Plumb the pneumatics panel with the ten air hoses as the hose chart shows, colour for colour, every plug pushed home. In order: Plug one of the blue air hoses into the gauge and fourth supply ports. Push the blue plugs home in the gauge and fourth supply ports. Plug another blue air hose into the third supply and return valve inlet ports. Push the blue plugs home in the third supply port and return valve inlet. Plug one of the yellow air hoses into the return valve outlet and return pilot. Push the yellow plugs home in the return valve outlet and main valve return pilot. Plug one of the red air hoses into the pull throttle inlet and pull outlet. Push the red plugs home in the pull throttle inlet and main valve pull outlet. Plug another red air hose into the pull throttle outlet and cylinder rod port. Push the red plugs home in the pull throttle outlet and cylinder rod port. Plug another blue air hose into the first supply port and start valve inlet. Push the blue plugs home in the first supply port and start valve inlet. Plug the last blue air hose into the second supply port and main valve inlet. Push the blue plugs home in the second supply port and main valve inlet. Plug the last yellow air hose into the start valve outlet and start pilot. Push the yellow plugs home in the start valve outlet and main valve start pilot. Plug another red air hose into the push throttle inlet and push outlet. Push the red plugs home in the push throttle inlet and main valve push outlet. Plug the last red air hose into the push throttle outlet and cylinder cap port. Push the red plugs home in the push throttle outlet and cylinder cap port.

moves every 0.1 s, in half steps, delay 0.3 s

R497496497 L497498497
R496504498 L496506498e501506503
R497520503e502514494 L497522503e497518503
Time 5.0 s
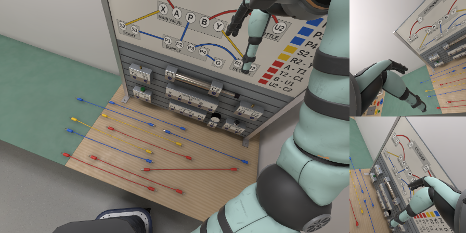C560 R536545317500600500493500600081t513490603i518589604m503590605e552562257 L443532299500600500507500400081t513510603i518411604m503411605e406544247

R498536504498500499500e503528493 L496536505498500499500e496534505
R497540501e505538498 L496540500e493538506
R497532497e503536499 L498534495e495540507
R498516490502500501500e500524496 L498518488502500501500e502532505
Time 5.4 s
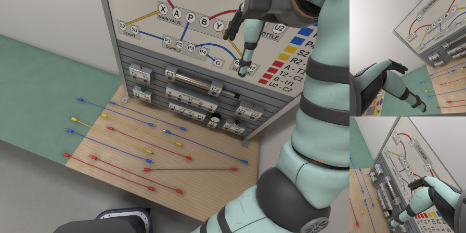C560 R536552318500600499493501600081t513490603i518589604m503590605e553566257 L442538300500600499507499400081t513510603i518411604m503411605e405548247

R497498486e501508494 L498502484e506516502
L497494486e502504501
Le498500504
hold
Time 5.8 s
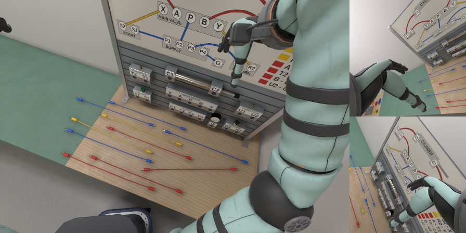C560 R536555317500600500493500600081t513490603i518589604m503590605e553571255 L443542299500600500507500400081t513510603i518411604m503411605e404554248

R497500501
hold
Re498510514
Re497514523
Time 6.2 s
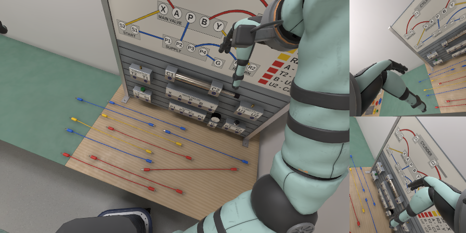C560 R536555317500600500493500600081t513490603i518589604m503590605e554571255 L442542299500600500507500400081t513510603i518411604m503411605e404554248

Re496514524
Re496514524 L497498497501500498500
L497498497
hold
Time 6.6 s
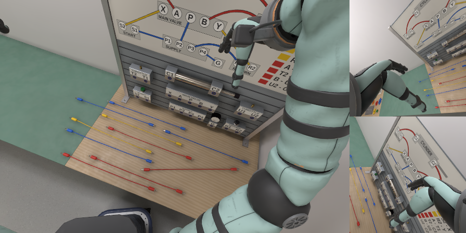C560 R536555317500600500493500600081t513490603i518589604m503590605e553573259 L443542299500600500507500400081t513510603i518411604m503411605e404554248

hold
hold
B500499495
B501498483
B502496467
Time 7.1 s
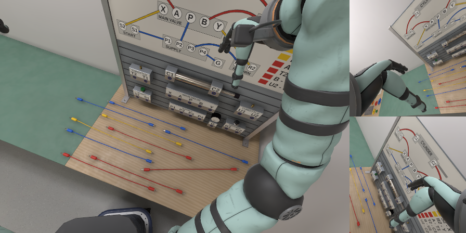C560 R536555317500600500493500600081t513490603i518589604m503590605e553574260 L443542299500600500507500400081t513510603i518411604m503411605e404554248

B502493453
B502491442
B503491436
B503491434
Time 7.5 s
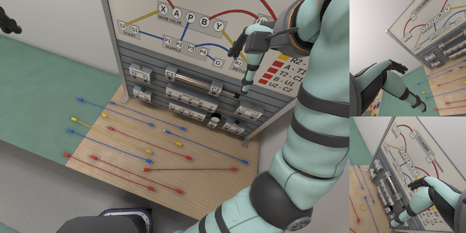C560 R547555309500600500502500600081t513490603i518589604m503590605e560574251 L453542300501600500498500400081t513510603i518411604m503411605e411554253

B502491437
B502492444
B502493455
B502495469
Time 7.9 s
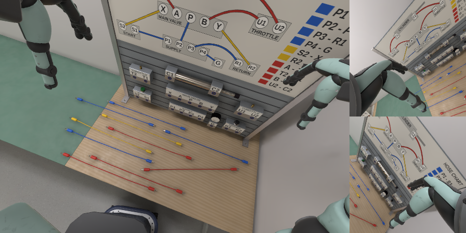C560 R570555292499600500520500598081t513490603i518589604m503590605e573574230 L476542299500600500480500402081t513510603i518411604m503411605e426554261

B501498485
hold
R492494499501500498500
hold
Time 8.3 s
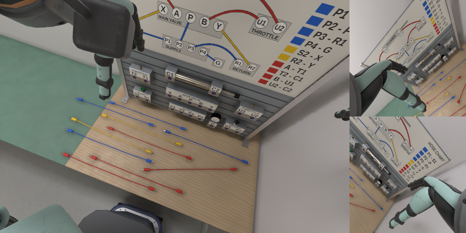C560 R583555277499600500531500595081t513490603i518589604m503590605e577573218 L490542296500600500469500405081t513510603i518411604m503411605e434554265

hold
hold
hold
hold
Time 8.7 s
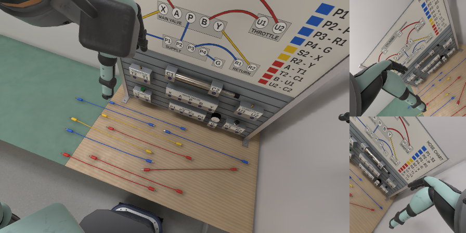C560 R582555277500600500531500595081t513490603i518589604m503590605e577574218 L489542297500600500469500405081t513510603i518411604m503411605e435554264

hold
hold
hold
Lm500503500
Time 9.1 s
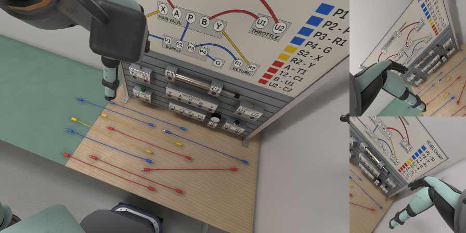C560 R583555277500600500531500595081t513490603i518589604m503590605e577574218 L490542296500600500469500405081t513510603i518411604m503411605e435554264

Li498500500m500520498
Li496500500m500543483
Li496500500m501546463
Li497500500m502529463
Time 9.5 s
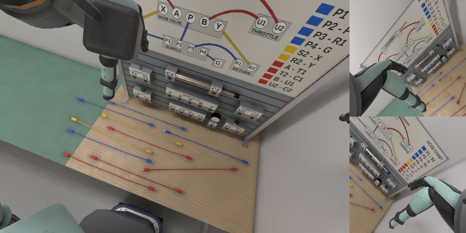C560 R583555277500600500531500595081t513490603i518589604m503590605e577574218 L490542296500600500469500405081t513510603i518411604m503413605e435554264

Lm501511478
hold
Lm500501495
hold
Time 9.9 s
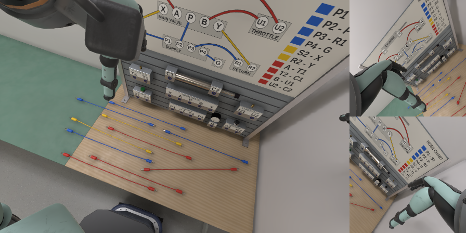C560 R583555277500600500531500595081t513490603i518589604m503590605e577574218 L490542297500600500469500405061t513511603i513411604m505463567e435554264

Rm500497500
Ri498500500m500480498
Ri496500500m500457483
Ri496500500m502454463
